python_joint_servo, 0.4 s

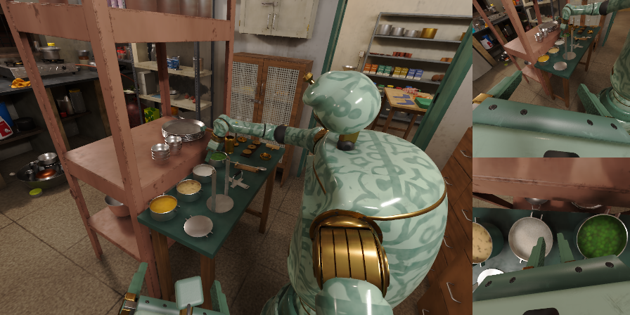R joints 67 53 -51 79 -143 92 -17, 622 -407 90, 34 4 -94, 12 -99 0, 25. L joints -7 54 62 126 -87 106 -90, 337 353 339, 45 -80 -39, -87 -31 -38, 110. Torso joints 265. Base. Camera 212 531 689, 23 -83 -50, -95 -30 6
right.servo_j([1.167, 0.923, -0.882, 1.375, -2.492, 1.603, -0.289])
right.gripper.move(0.025)
left.servo_j([-0.115, 0.941, 1.078, 2.203, -1.511, 1.858, -1.572])
left.gripper.move(0.110)
torso.move(0.265)
base.move(0.000, 0.000, 0.000)

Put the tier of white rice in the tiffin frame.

right.servo_j([1.120, 0.877, -0.883, 1.308, -2.498, 1.520, -0.276])
